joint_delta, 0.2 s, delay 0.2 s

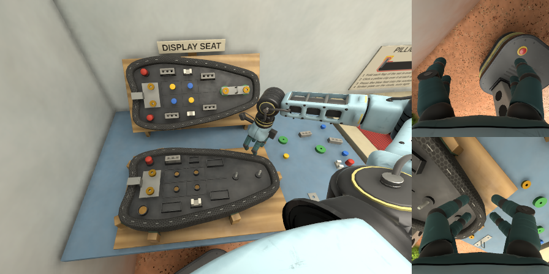R joints 66 88 -84 116 -101 74 -80, 376 -399 921, 1 -2 -100, 34 -94 2, 36, tips 18 -26 131, 19 26 131, -19 26 131, -19 -25 131. L joints -21 28 -41 51 -163 18 -30, 63 318 485, 0 0 -100, 48 -88 0, 112, tips 19 66 131, 19 -66 131, -19 -66 131, -19 66 131. Torso joints 756. Base. Head -29 50. Camera 119 -38 1452, 56 -31 -77, -48 -88 0

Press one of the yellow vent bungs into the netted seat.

R446617464378584391413501t500500501i500500500m500500500r500500500 B500500500
